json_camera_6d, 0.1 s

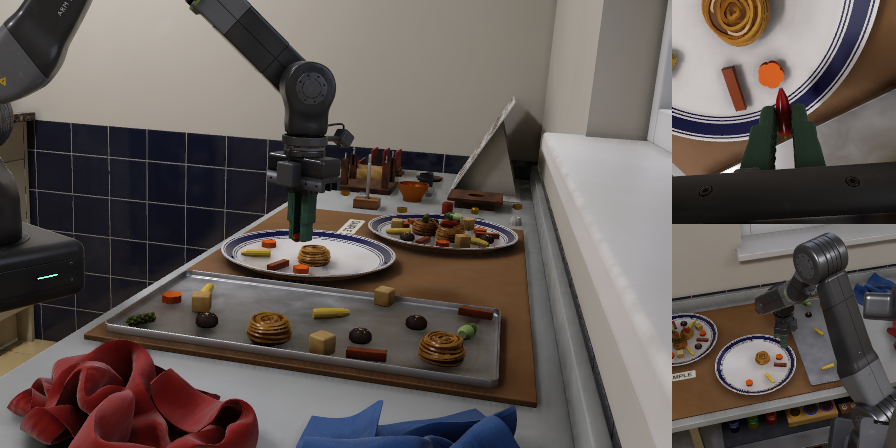R -55 13 1140, -6 97 22, 78 18 -59, 12. Base. Camera 356, 6 -97 -22
{"arm": {"position": [-0.055, 0.013, 1.140], "rotation": [0.619, -0.139, 0.773, 0.783, 0.181, -0.595], "gripper": 0.012}, "base": [0.000, 0.000, 0.000]}

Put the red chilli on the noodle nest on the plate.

{"arm": {"position": [-0.046, 0.005, 1.185], "rotation": [0.838, -0.079, 0.540, 0.543, 0.213, -0.812], "gripper": 0.010}, "base": [0.000, 0.000, 0.000]}
